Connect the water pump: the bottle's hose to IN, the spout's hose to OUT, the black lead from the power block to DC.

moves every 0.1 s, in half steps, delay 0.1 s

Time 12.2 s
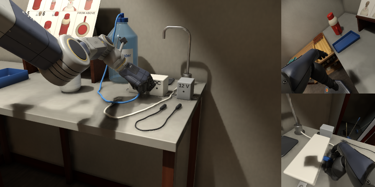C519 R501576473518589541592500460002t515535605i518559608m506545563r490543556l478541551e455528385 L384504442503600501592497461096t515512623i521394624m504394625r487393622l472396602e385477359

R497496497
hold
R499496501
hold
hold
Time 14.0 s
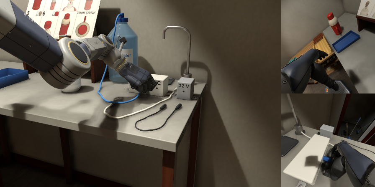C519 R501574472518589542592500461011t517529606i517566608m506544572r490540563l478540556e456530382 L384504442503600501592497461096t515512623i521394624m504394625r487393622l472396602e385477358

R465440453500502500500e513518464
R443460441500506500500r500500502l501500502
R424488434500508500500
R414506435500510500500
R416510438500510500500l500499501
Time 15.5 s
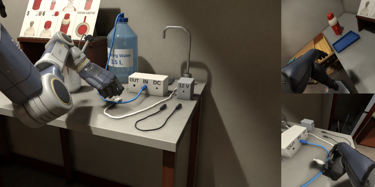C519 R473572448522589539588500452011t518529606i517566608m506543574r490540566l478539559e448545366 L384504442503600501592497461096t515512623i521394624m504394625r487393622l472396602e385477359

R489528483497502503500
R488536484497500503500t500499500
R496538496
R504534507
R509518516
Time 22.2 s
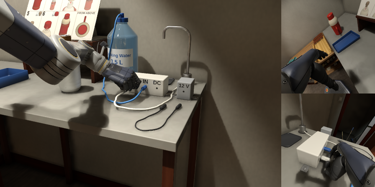C519 R490576474533589532590481461003t517534605i518558608m506545563r490543556l478542552e448528390 L384504442503600502592497461096t515512623i521394624m504394625r487393622l472396602e385477359

R498494521
R498494524
R499496525
R500496524
R501496518
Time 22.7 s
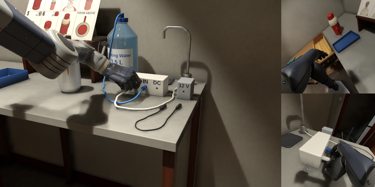C519 R490576476533589532590481461002t515535605i518559608m506545563r490543556l478542551e446525394 L384503441503600502592497461096t515512623i521394624m504394625r487393622l472396602e385477359

R501494510
R500494503
R500496500
R499496499
hold
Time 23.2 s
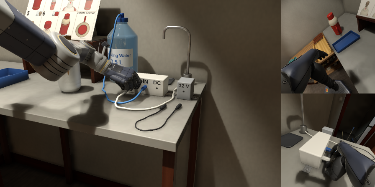C519 R490576476533589533590481462002t516535605i519559608m506545563r490543556l478542551e447527391 L384504442503600501592497461096t515512623i521394624m504394625r487393622l472396602e385477359

R499496501
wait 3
Rt502509496i502490495
Rt499500500i500499500
Rt500498500i500501500
Rt500497500i499502500
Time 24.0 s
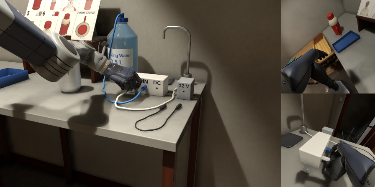C519 R490576476533589533590481462004t515533606i518560609m506545563r490543556l478542551e447527391 L384504442503600501592497461096t515512623i521394624m504394625r487393622l472396602e385477359

Rt501496501i500503499
R499498499t501495501i499505499m500499503r500499502l500499501
Rm500499507r500499504l501497503
Rt501499500m500498507l501498505
R495490494m500500506r500499506
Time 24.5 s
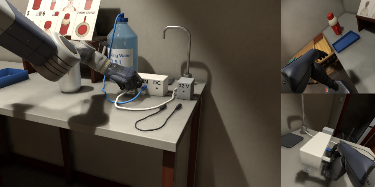C519 R491576476533589533591481462012t517528606i517566608m506544569r490542560l478539554e447527392 L384504442503600501592497461096t515512623i521394624m504394625r487393622l472396602e385477358

R491480490m500500504r500499505
R487462480m500500503r500499505l500501503
R483442467r500500502e527510473
R494446446498502504500m500500501r500500501l501500502
R519472423498504510500r500500501
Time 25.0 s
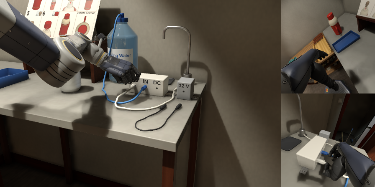C519 R488566469532589533591482462011t517528606i517566608m506543574r490540565l478540558e453530384 L384504442503600501592497461096t515512623i521394624m504394625r487393622l472396602e385477358

R538496408500506511500l500500501
R545506404500508511500l500500501
R545508407497508511500
R544508408497506511500e510524431
R542508410500506511500e506522432
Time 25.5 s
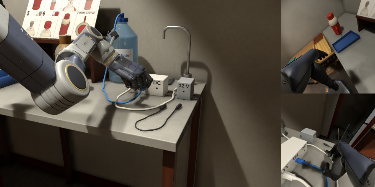C519 R500567444523593529590491457011t517528606i517566608m506543574r490540566l478540559e458540364 L384504442503600501592497461096t515512623i521394624m504394625r487393622l472396602e385477359

R541508411500506511500e500522438
R536512421498506510500
R528518439498504507500
R519522461
R508522482500502500500
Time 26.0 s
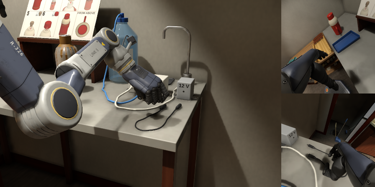C519 R509572426517594528588498453011t517528606i517566608m506543574r490540566l478540559e456545351 L384504442503600501592497461096t515512623i521394624m504394625r487393622l472396602e385477359

R500516492500502500500
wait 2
R499498499
hold
R499506501
R500518503
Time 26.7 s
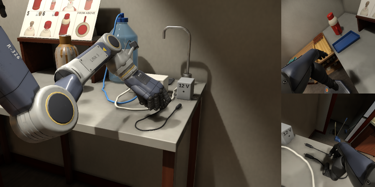C519 R510575425517595528588498452011t517528606i517566608m506543574r490540566l478540559e455546350 L384504442503600501592497461096t515512623i521394624m504394625r487393622l472396602e385477359

R501530507
R502538511
R509532522
R520516533e526478531
R522502542
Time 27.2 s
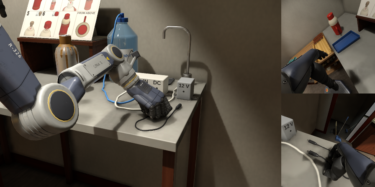C519 R513583431517595528588498452011t517528606i517566608m506543574r490540566l478540559e456544354 L384504442503600501592497461096t515512623i521394624m504394625r487393622l472396602e385477359

R524498543
R520496539
R514496528
R508496514
R503498506
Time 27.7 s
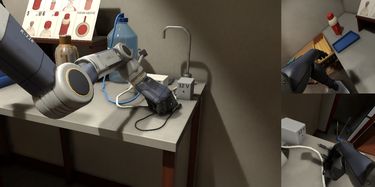C519 R518583440517595528588498452011t517528606i517566608m506543574r490540566l478540559e461538363 L384504442503600501592497461096t515512623i521394624m504394625r487393622l472396602e385477359

hold
hold
Rt501499501
Rt501505500i501495500
hold
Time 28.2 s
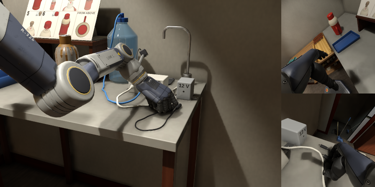C519 R518583440517594528588498453010t517529607i518565608m506543574r490540566l478540559e461538364 L384504442503600501592497461096t515512623i521394624m504394625r487393622l472396602e385477359

Ri500495500
Ri500495500
Ri501495500
Rt500502500i500500499
Rt500501499i500497499r500500499
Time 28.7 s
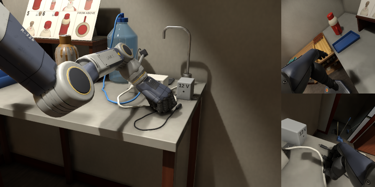C519 R518583440517594528588498452003t518533607i519559608m506543574r490540566l478540559e461538364 L384504442503600501592497461096t515512623i521394624m504394625r487393622l472396602e385477359

Rt501504498i501494498m500500498r500500497l500500498
Rt501507496i502491496m500500497
Rt501508497m500500497r500500497l501500497
R499490499i501492496m500500497r500500497
R499478499m500500497r500500497l501501498
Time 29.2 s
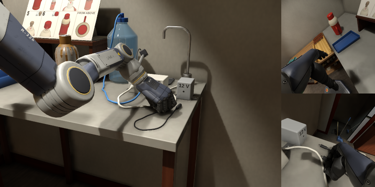C519 R518582440517595528588498452001t517534606i519557607m507543570r490540562l479540556e461538364 L384504442503600501592497461096t515512623i521394624m504394625r487393622l472396602e385477359

R497458500501498501500m500500497r500500497l501501498
R494436505m500500497r500500497l500500498
R485434522504494507500m500500497l500500498e519478515
R471454548509486516500m500500497r500501497l500500498e516474523
R467480565510480520500
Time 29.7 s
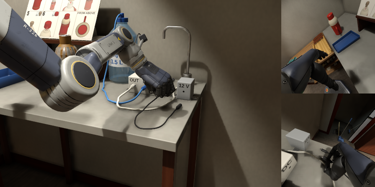C519 R513569448507594533591508460001t517534606i519556608m507544565r490541558l479540553e464534366 L384503442503600502592497461096t515512623i521394624m504394625r487393622l472396602e385477359

R470502568510480520500m500501498l500501498
R480516561508486517500
R494528546505492509500r499501499
R501528531503496503500
R505520517
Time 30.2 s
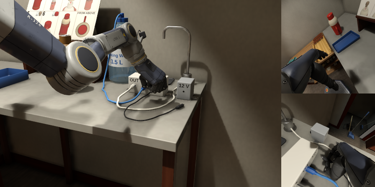C519 R510574461493593537593519469001t517534606i519557608m507545563r490542556l478541551e463529376 L384504442503600501592497461096t515512623i521394624m504394625r487393622l472396602e385477359

R504510507
hold
R499498499
hold
hold
R498498504
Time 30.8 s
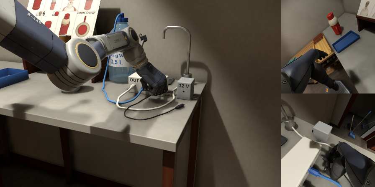C519 R511576463494593537593519469001t517534606i519557608m507545563r490542556l478541551e463528377 L384504442503600501592497461096t515512623i521394624m504394625r487393622l472396602e385477358

R498498507
R498498507
R500498506
R501498504
R501496504
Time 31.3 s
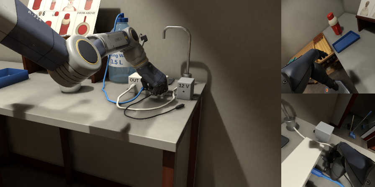C519 R511576465494593537593519469001t517534606i519557608m507545563r490542556l478541551e462526379 L384504442503600501592497461096t515512623i521394624m504394625r487393622l472396602e385477358

R500496503
R500494503
hold
R499496501
hold
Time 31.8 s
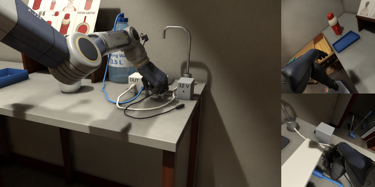C519 R512576466494593537593519469001t517534606i519556608m507545563r490542556l478541551e462526380 L384504442503600501592497461096t515512623i521394624m504394625r487393622l472396602e385477358

hold
R497496506t502512494i503488493r500501500
R497494511t503517490i504484489
R497492514i504483489
R496490517t503517490i504482488
R495490518
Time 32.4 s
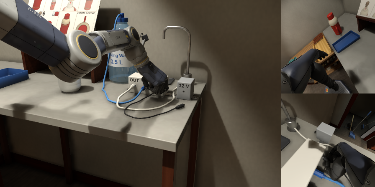C519 R512576467494593537593519468000t517535605i518557608m507545563r490543556l478541551e462524382 L384504442503600502592497461096t515512623i521394624m504394625r487393622l472396602e385477359

R495490521m500501499
R496492522
R498492524
R498494518
R499494517
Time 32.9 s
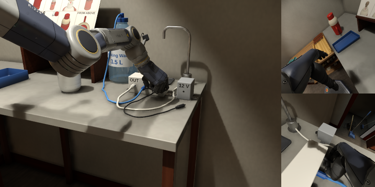C519 R512576468494593536593519467000t515536605i518557608m507545563r490543556l478541551e461522385 L384503441503600502592497461096t515512623i521394624m504394625r487393622l472396602e385477359

R500494511
R498496504
R499496501
R497498497
hold
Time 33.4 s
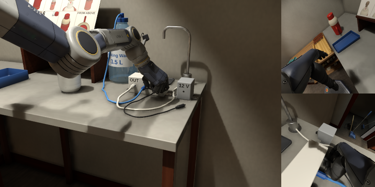C519 R512576468494593537593519468000t516536605i518557608m507545562r490543556l478541551e462524383 L384504442503600501592497461096t515512623i521394624m504394625r487393622l472396602e385477359

R499498501
hold
hold
hold
R495494513
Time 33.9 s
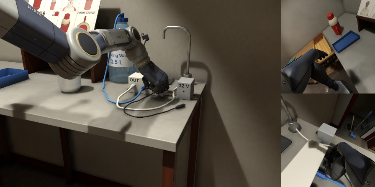C519 R512576468494593537593519469001t516536605i518557608m507545562r490543556l478541551e462523383 L384504442503600502592497461096t515512623i521394624m504394625r487393622l472396602e385477359

R493490520
R493490522
R496492522
R499492523
R500494521
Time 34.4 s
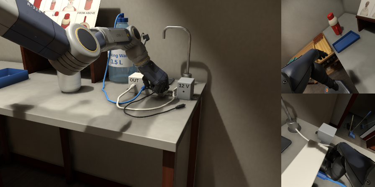C519 R512576469494593537593519467000t514536605i518557608m507545562r490543556l478541551e461521386 L384503441504600502592497461096t515512623i521394624m504394625r487393622l472396602e385477359

R501494513
R500496506
R499496501
R499496499
hold
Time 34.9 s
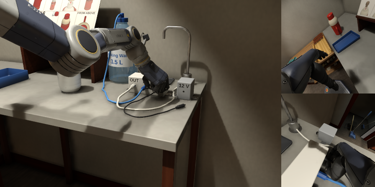C519 R513576469494593537593519468001t515536605i518557608m507545562r490543556l478541551e462523384 L384504442503600501592497461096t515512623i521394624m504394625r487393622l472396602e385477359

R498496504
hold
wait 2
Rt502509496i502490495
Rt501500500i500499500
Rt500498500i500501500
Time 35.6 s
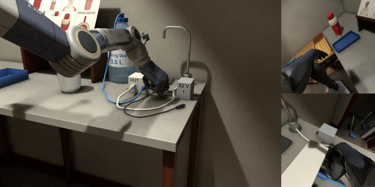C519 R513576469494593537593519468001t515535605i519557608m507545562r490543556l478541551e462523384 L384504442503600502592497461096t515512623i521394624m504394625r487393622l472396602e385477359

Rt500497500i500503500
Rt500496501i500503499
Rt500495500i499506499m500499503r500499502l500499501
Rt501498500m500499506r500499504l501497503
Rt502500500i500502500r500499503l501498505
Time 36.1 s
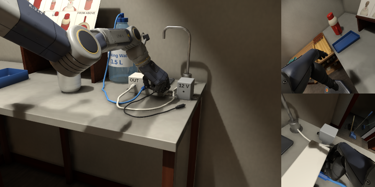C519 R513576470494593537593519469009t515530606i518563608m507545564r490542557l478541552e462522385 L384504442503600501592497461096t515512623i521394624m504394625r487393622l472396602e385477358

R499490493t502501501m500500506r500499506
R500478489m500500505l500500502
R501460477501502499500m500499505r500499505l500500502e516502479
R504442463501506499500r500500502
R509446451502514496500r500500502l501500502
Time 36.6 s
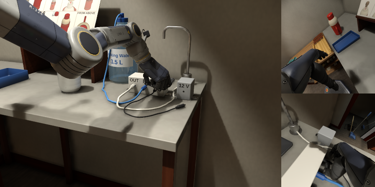C519 R513570466495592538593519468008t517531606i518564608m507544573r490540565l478539557e465524380 L384504442503600501592497461096t515512623i521394624m504394625r487393622l472396602e385477358

R515470445502526493500
R518492446503532492500l500500502
R519502447502534490500
R518506448500534489500
R518506448499534490500
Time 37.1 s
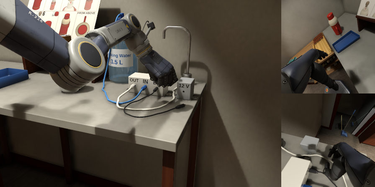C519 R519565452512591539582513445008t517531606i518564608m507543574r490540566l478539559e465529373 L384504442503600501592497461096t515512623i521394624m504394625r487393622l472396602e385477359

R518506448500534492500
R519508453499532490500
R519512461499528490500
R517516468499524493500e504496504
R514518479499518496500
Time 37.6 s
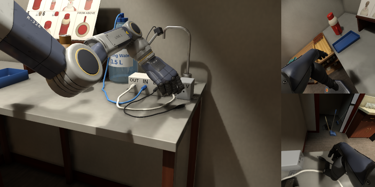C519 R526568440530589533564507423008t517531606i518564608m507543574r490540566l478539559e464530372 L384504442503600501592497461096t515512623i521394624m504394625r487393622l472396602e385477358

R510518491
R504512499499502499500
hold
hold
hold
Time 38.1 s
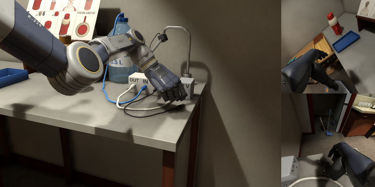C519 R528571439534589530559505419008t517531606i518564608m507543574r490540566l478539559e464530373 L384504442503600501592497461096t515512623i521394624m504394625r487393622l472396602e385477359

R501506501t500496500i499503500
R507518505
R510528507
R511534509
R511532509
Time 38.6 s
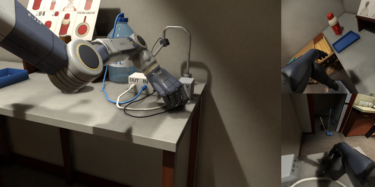C519 R531578440534589530559505419013t517527606i517567608m507543574r490540566l478539559e463528376 L384504442503600501592497461096t515512623i521394624m504394625r487393622l472396602e385477359

R510524507501500499500
R507516505
R503510503
hold
hold
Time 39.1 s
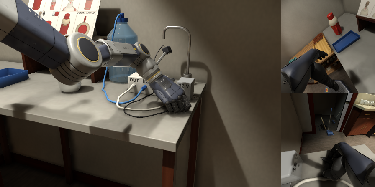C519 R533582442534589530559505419013t517527606i517567608m507543574r490540566l478539559e463526380 L384504442503600501592497461096t515512623i521394624m504394625r487393622l472396602e385477358

hold
R499498496
Rt500504500i500496500
R497498497t501505500i501495500
Ri501495500
Rt500503500i501495500
Ri501495500
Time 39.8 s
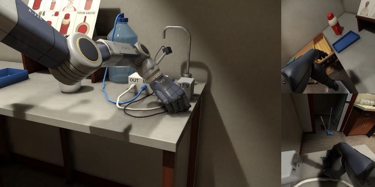C519 R533583442534589530559505420005t518532607i518561608m507543574r490540566l478539559e463526380 L384504442503600501592497461096t515512623i521394624m504394625r487393622l472396602e385477359

Rt499502500i500495500
Rt500502500i500495500
Rt500500499i500499499
Rt501503497i501496497m500500498r500500498l501501499
Rt501506496i501494495m500500497r500500497l501500497
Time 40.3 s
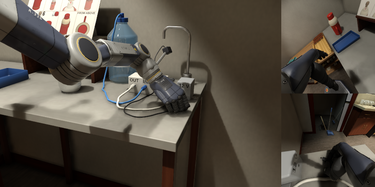C519 R533583442534589530559505419002t517533606i519557608m507543573r490540566l479539559e463526380 L384504442503600501592497461096t515512623i521394624m504394625r487393622l472396602e385477359

R497494497t501507497m500500497r500500497l501500497
R497484497t500507498i501492497m500500497r500500497l501500497
R499472499500498500500m500500497r500500497
R499460501500488500500m500500497r500500497l500500498
R500454503499478499500t501507497m500500497r500500497l500500498
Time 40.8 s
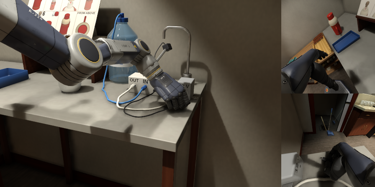C519 R533577443533589532562505422001t517534606i518556608m507543568r490540561l479539555e464527378 L384504442503600501592497461096t515512623i521394624m504394625r487393622l472396602e385477358

R501466504497472497500
R501482507497470497500t501507496m500500497r500501497l500501498
R501492510499468499500e508510471
R501496510500466497500e510510472
R502500511500468497500m500501498r500501498l500501499e505508476
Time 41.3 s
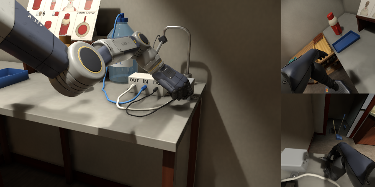C519 R533573446525589538582502443001t518534606i518556608m507543565r490541558l479540552e466530369 L384504442503600501592497461096t515512623i521394624m504394625r487393622l472396602e385477359

R505502514500470497500
R508504520500476497500
R509508524499482499500m500501499r499502499l500501499
R506506524499490499500
R504504516
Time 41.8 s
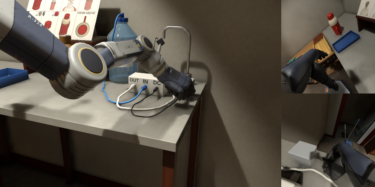C519 R535575452518589541592500460001t518534606i518556608m507545562r490543556l478542551e467529370 L384504442503600501592497461096t515512623i521394624m504394625r487393622l472396602e385477359

R501500507
hold
hold
hold
R498498504
R498498510
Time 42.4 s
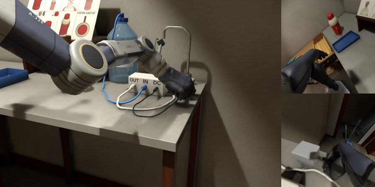C519 R536575453518589541592500460002t518534606i518556608m507545562r490543556l478542551e467528371 L384504442503600501592497461096t515512623i521394624m504394625r487393622l472396602e385477358

R498498510
R500498506
R501496504
R501496504
R500496503
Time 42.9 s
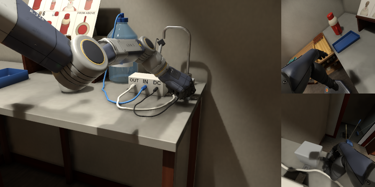C519 R536576456518589541592500460002t518534606i518556608m507545562r490543556l478542551e467526374 L384504442503600501592497461096t515512623i521394624m504394625r487393622l472396602e385477358

R500496503
hold
hold
hold
R497496506t502511494i503488492m500500501r500500501l501500501
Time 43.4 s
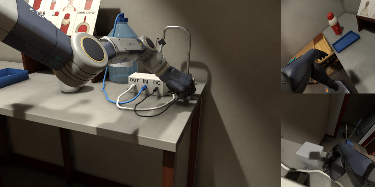C519 R537575456518589541592500460001t517534606i518556608m507545562r490543556l478542551e467525375 L384504442503600501592497461096t515512623i521394624m504394625r487393622l472396602e385477359

R497496511t502516491i504484488
R497494514t502517491i504483488
R495492515t503518490i504482487r500500499
R495494518l500500499
R495494521m500500499
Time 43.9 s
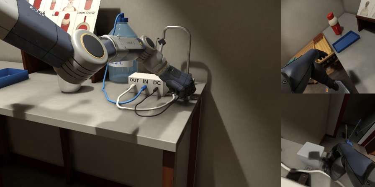C519 R537575457518589541591500459001t517535606i518556608m507545563r490543556l478542551e466524378 L384503441503600502592497461096t515512623i521394624m504394625r487393622l472396602e385477359

R496494522
R498494521
R500494521
R501494516
R497494508
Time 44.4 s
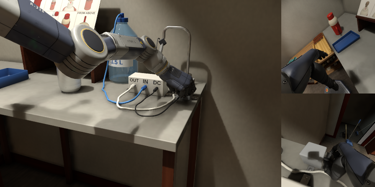C519 R537576459518590541591500459001t515535605i518557608m507545562r490543556l478542551e466521380 L384503442503600502592497461096t515512623i521394624m504394625r487393622l472396602e385477359

R497494503
R497496497
R497496494501498499500
R497496497
R497496500
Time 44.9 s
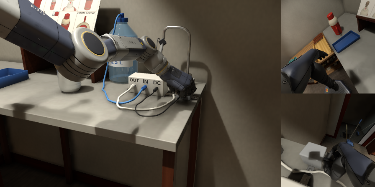C519 R537576459518589542592500461001t516535606i519556608m507545562r490543556l478542551e466523378 L384504442503600501592497461096t515512623i521394624m504394625r487393622l472396602e385477359

hold
hold
hold
Rt503509496i502490494
Rt501500500i500499500
Rt500498500i500501500
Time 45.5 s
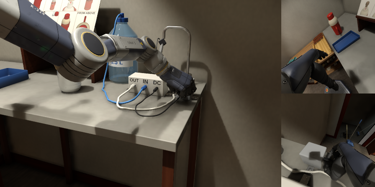C519 R537576459518589542592500461001t516535606i519557609m507545562r490543556l478542551e466523378 L384504442503600501592497461096t515512623i521394624m504394625r487393622l472396602e385477359

Rt499497501i499503500
Rt500496500i500504499
R497498497t500492501i499510499m500499503r500499502l500499501
Rt500487500i498516499m500499506r500497503l501497503
Rt500488501i498515499r500498506l500499504
